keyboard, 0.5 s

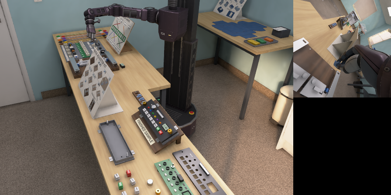R -405 711 1837, -17 98 -13, 40 -5 -91, 3, tips 13 32 104, 20 47 106, 4 48 105, -8 34 48, -17 32 45. Base. Camera 1707, 0 55 83, 100 0 0

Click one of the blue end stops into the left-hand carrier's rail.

> a1 x3 B 33 -123 0.1
